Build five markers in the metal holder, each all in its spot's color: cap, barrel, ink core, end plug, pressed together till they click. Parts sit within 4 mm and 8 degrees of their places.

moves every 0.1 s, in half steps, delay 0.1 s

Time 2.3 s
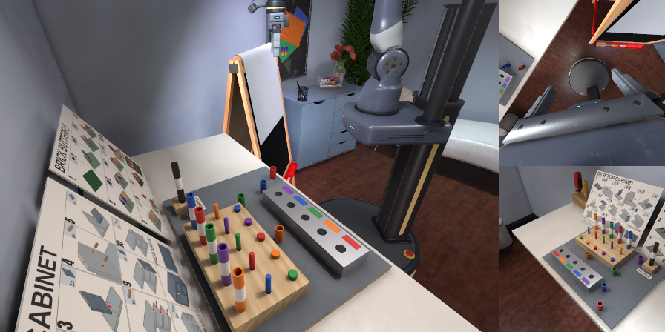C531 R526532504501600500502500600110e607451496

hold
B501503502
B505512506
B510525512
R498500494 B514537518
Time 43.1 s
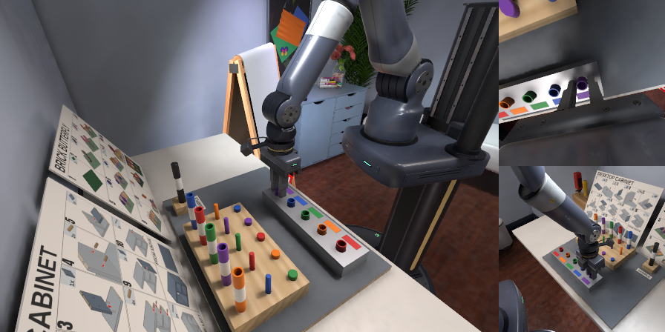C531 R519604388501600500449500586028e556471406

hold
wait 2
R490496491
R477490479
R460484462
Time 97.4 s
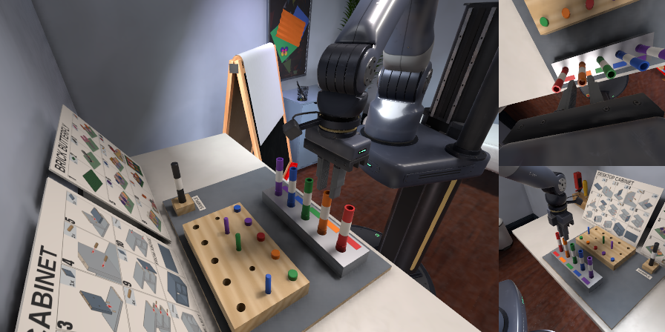C531 R539577352502600501449500586023e580461399

R468496495
R442502488499500503500
R421510484
R409518482500500500500
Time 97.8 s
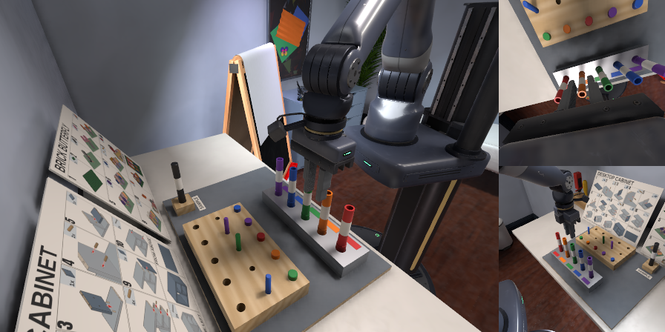C531 R530577350500600501449500586023e576463398

R407526480
R411532481
R414536482
R421538484
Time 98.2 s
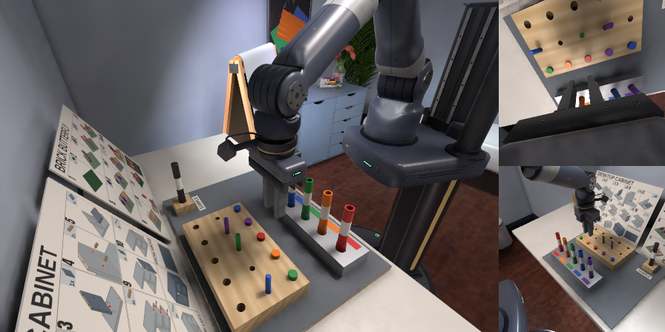C531 R510583345501600501449500586023e563474391

R428538487
R444536489
R460534492
R479524495
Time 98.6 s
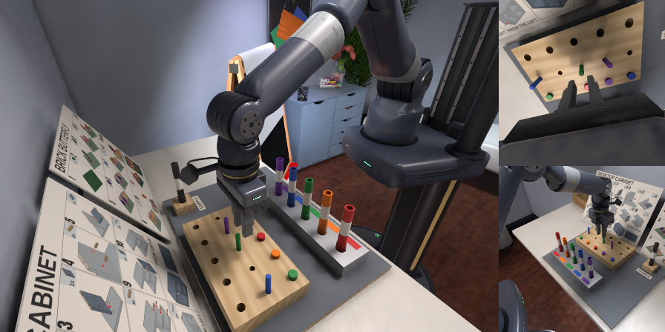C531 R496592342501600501449500586023e552487387

R492516501
R499506503
hold
hold
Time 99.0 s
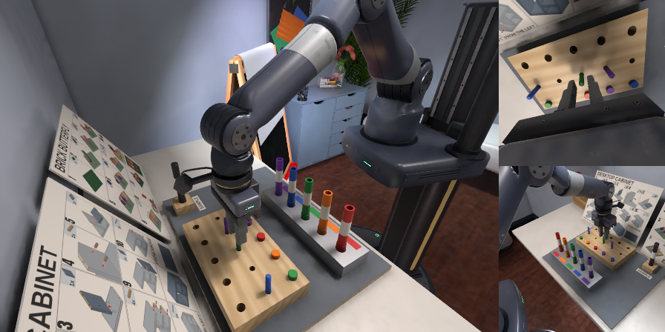C531 R494595341501600501449500586023e549491385

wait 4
R503498503500500500476
hold
hold
hold
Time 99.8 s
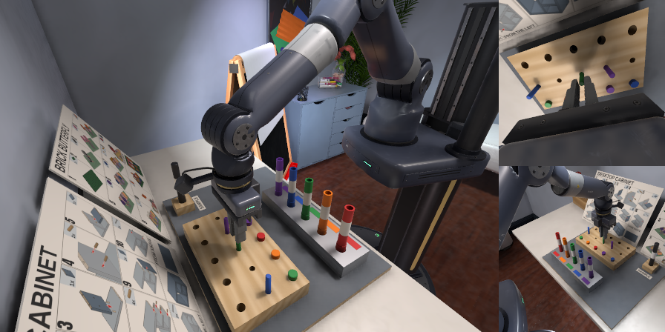C531 R494595341501600501449500586010e549491385

hold
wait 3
R503482501
R503462501
R503444503
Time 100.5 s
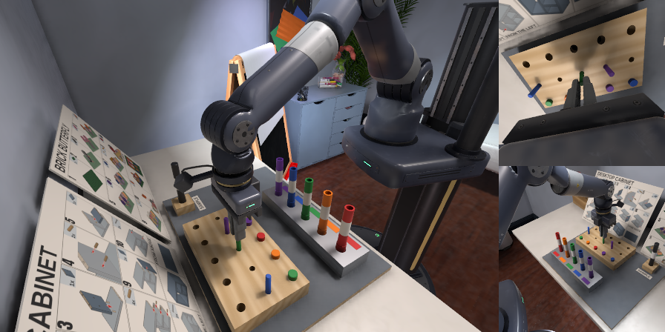C531 R494593341501600501449500586008e550490386

R507434506
R526424518
R550420530
R566422539
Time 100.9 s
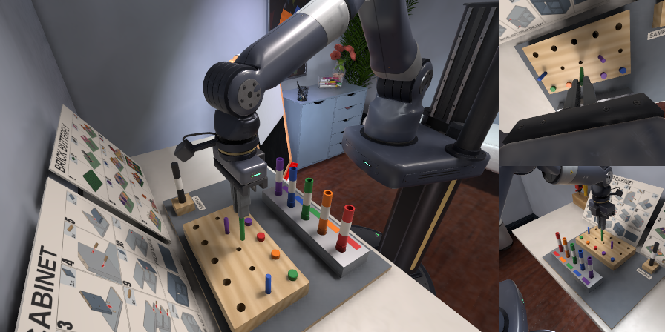C531 R498578343500600501449500586008e554482389

R573430545
R578438547
R583444549
R583452549
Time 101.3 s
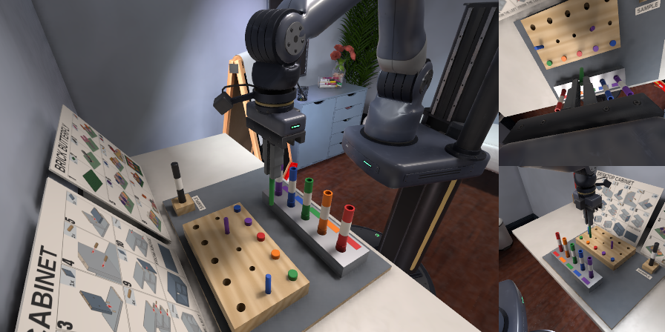C531 R514564353500600500449500586008e569466399

R581458548
R570470542
R555484532
R534500521
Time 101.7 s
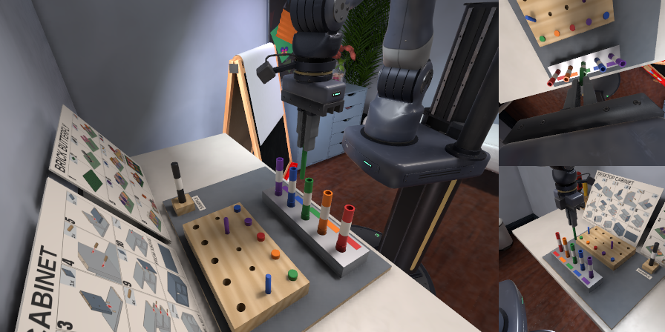C531 R530556362500600501449500586008e583456410

R517508511
R506510504
hold
hold
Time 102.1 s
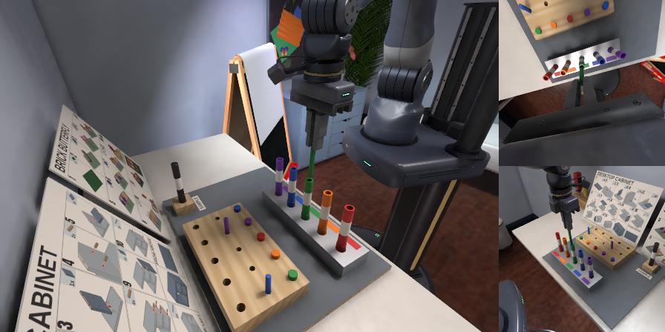C531 R533557364501600501449500586008e587454412

hold
hold
R499500503
hold
R499500503
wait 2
R501504502
R500510500501500497500
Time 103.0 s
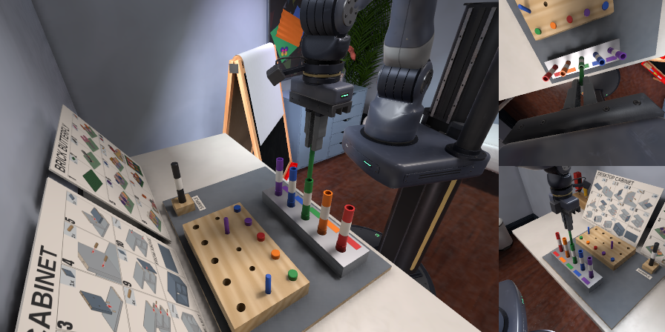C531 R533558364501600501449500586008e586455412

R500516500
R501520502
R501532502
R501544502
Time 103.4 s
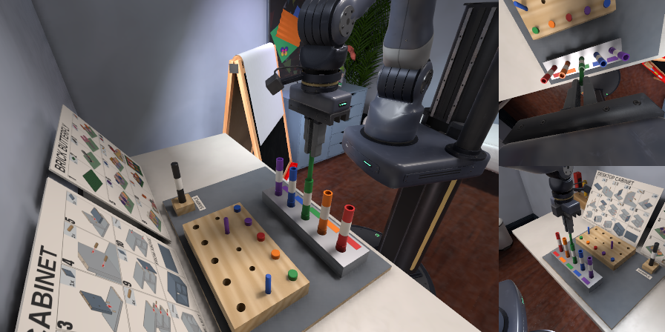C531 R533562364502600501449500586008e584455411

R501554502
R501556502
R501546502
R501532502
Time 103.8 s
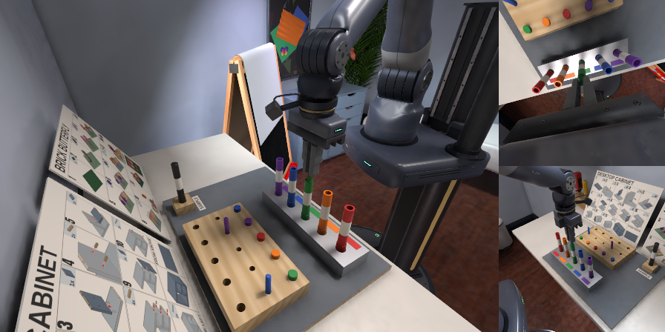C531 R533574364502600502449500586008e580458406

R501516502
hold
hold
R501500502498500501515
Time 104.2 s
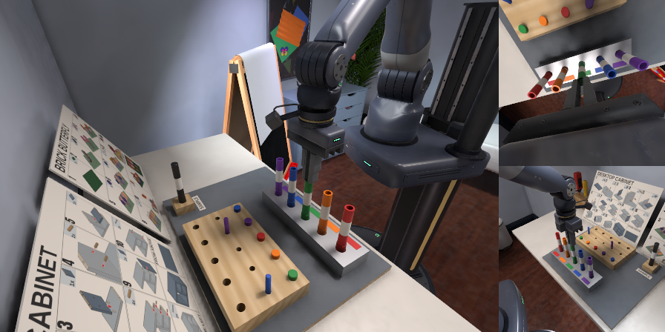C531 R533577364502600502449500586008e577460404

hold
hold
hold
hold
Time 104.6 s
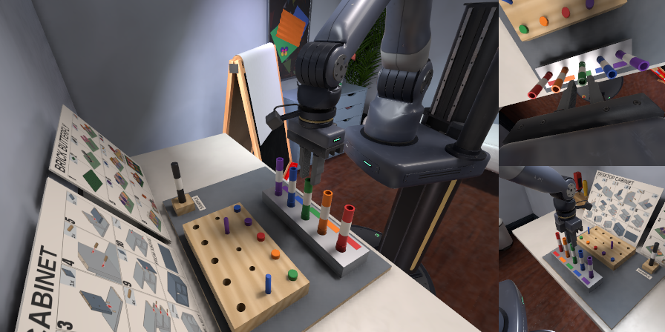C531 R533577364502600501449500586023e578460405

hold
hold
R493494488501500502500
R481492469
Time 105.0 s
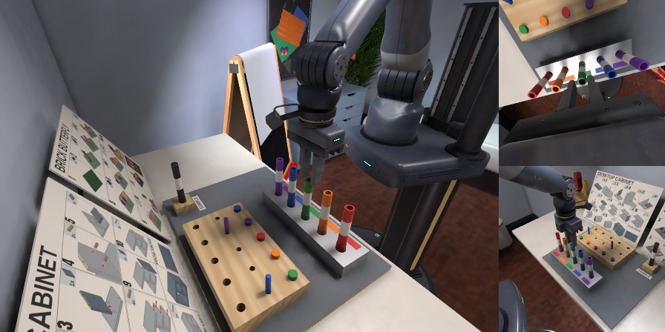C531 R533577364501600501449500586023e578460405

R467494442
R454498421
R450508410498500501500
R450518410
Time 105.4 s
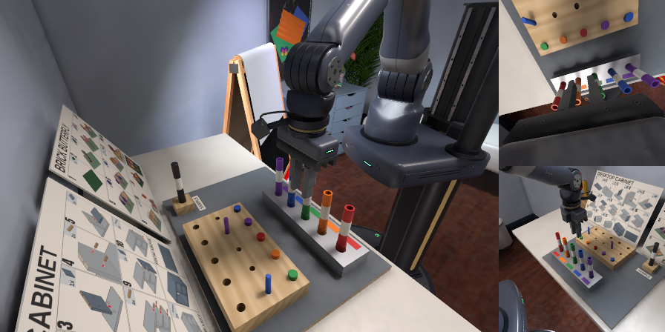C531 R525576349501600501449499586023e573464398

R451526412
R452534414
R456544419
R460548430
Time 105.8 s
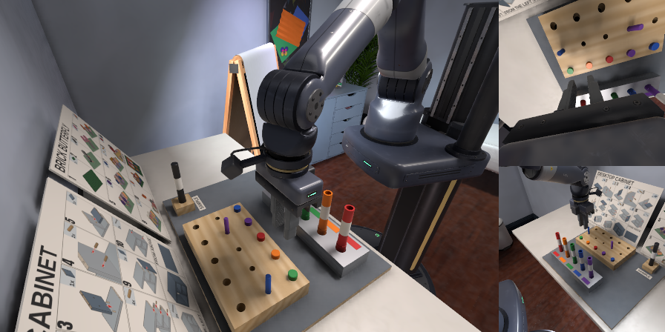C531 R514583329501600501449499586023e564478384

R468548444
R479542461
R490532480
R497520493
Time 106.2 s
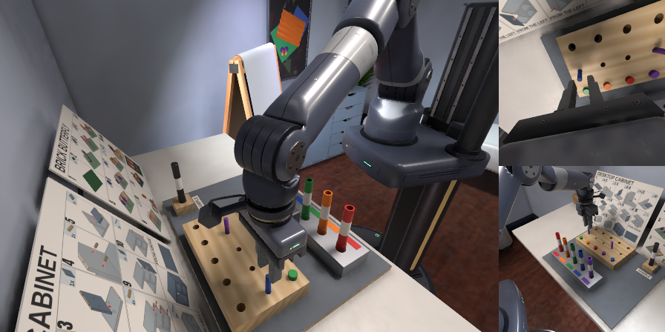C531 R508593318501600501449499586023e557494374

R500508500
R501502502
hold
hold
R501498504500500500476
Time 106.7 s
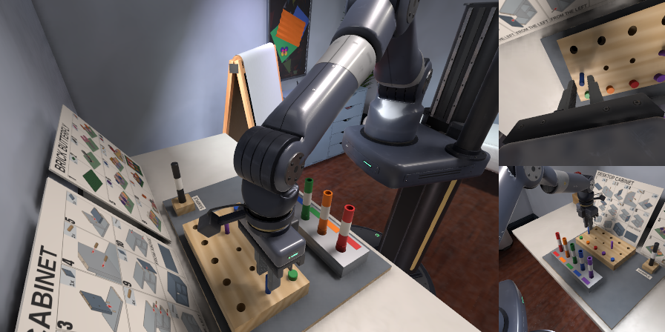C531 R507595317500600501449500586023e556496373

hold
hold
R501498502
hold
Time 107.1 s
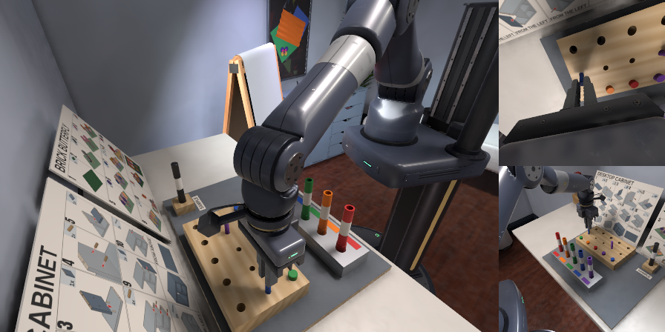C531 R507595317500600501449500586009e556496373

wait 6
R503498503
hold
hold
hold
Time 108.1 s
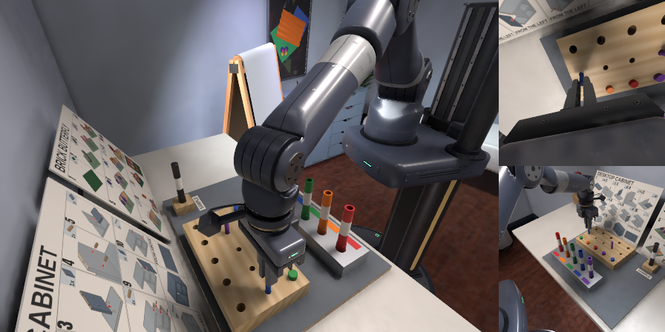C531 R508595318500600501449500586008e556496373

R501484502
R501468502
R501452502
R503442507
R511438528
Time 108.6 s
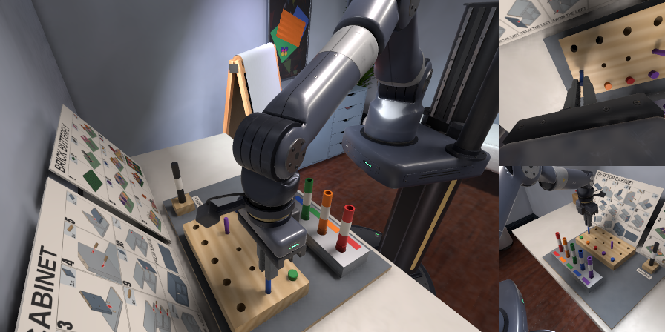C531 R507590317500600501449500586008e557493375

R518438551
R522440569
R527442580
R529446585
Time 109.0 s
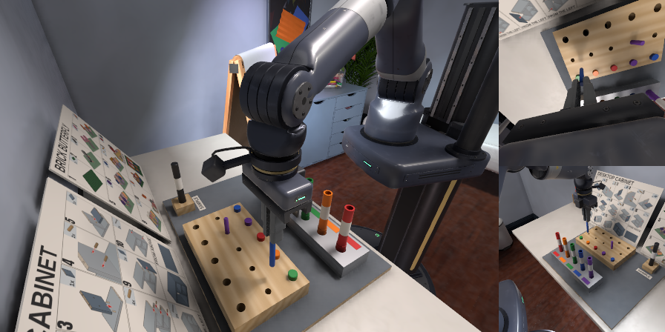C531 R510577327500600500449500586008e562480383

R531450585
R529454585
R529456587
R530456589
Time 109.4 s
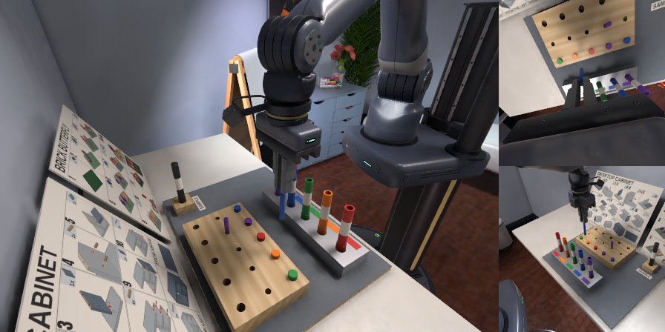C531 R516566345500600500449500586008e570466396

R529460587
R527466586
R525474581
R522486567
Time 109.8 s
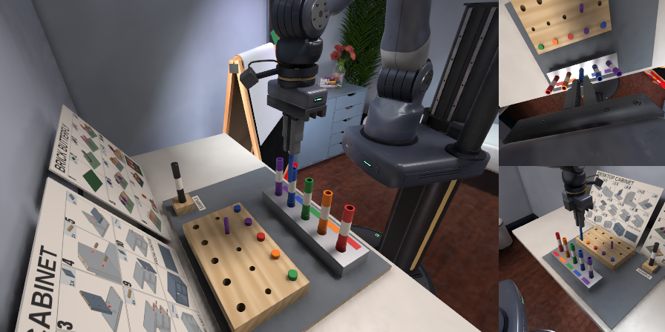C531 R522557364500600500449500586008e580457410

R518496553
R510504532
R506508515
R503508507
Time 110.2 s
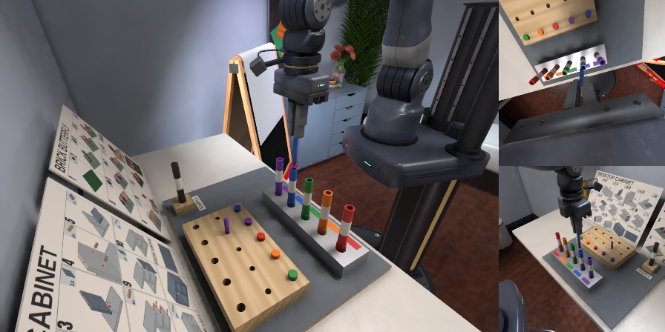C531 R526556375500600500449500586008e585454417

hold
hold
R500500500
hold
hold
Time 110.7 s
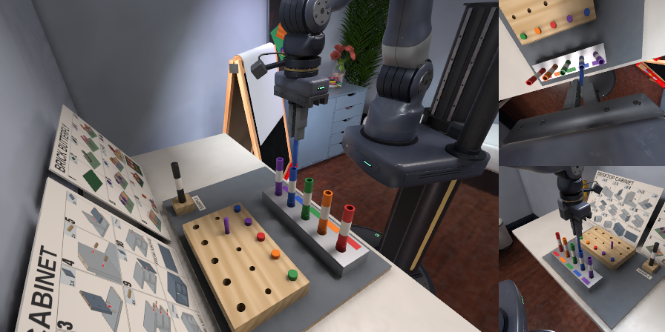C531 R526557376501600501449500586008e585454417

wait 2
R499504503
R496510501502502499500
R498516501
R501520502
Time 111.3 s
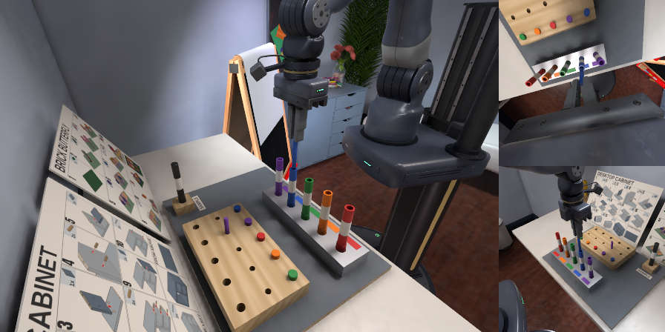C531 R526559376501600501450499587008e584454416

R501532504
R501544502
R501554502
R501556502
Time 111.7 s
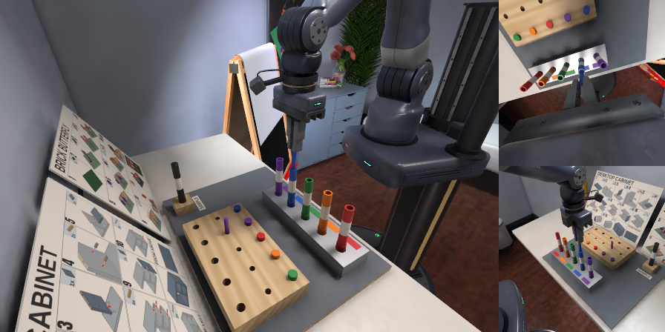C531 R526566376501600502450499587008e581456414

R501546502
R501534502
R501516502
hold
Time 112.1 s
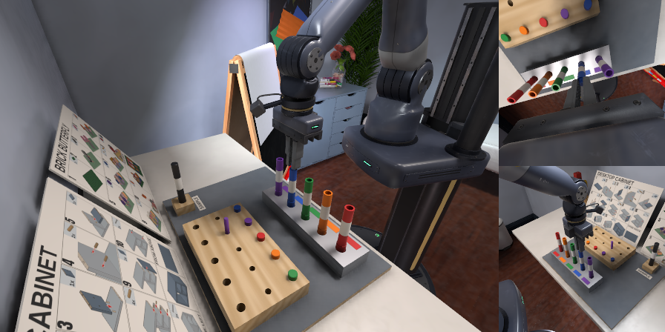C531 R526576376501600502450499587008e576459410

hold
R501498502500500500515
hold
hold
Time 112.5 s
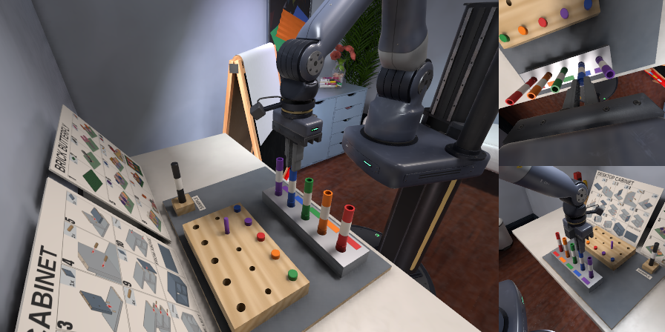C531 R526577376501600502450499587015e575459410

hold
hold
hold
R490500495498500501500
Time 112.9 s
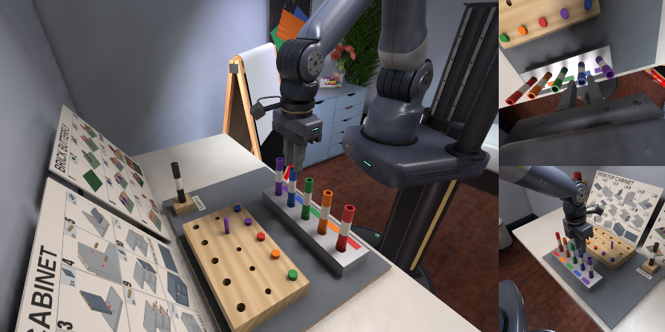C531 R526577376501600502450499587023e575459410

R475502486
R453508473
R434516463
R423522457
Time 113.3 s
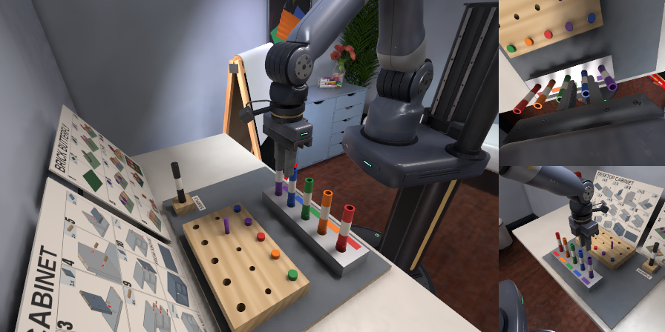C531 R518578371501600501450500587023e571461407

R423526457
R423530457
R426534458
R431536460
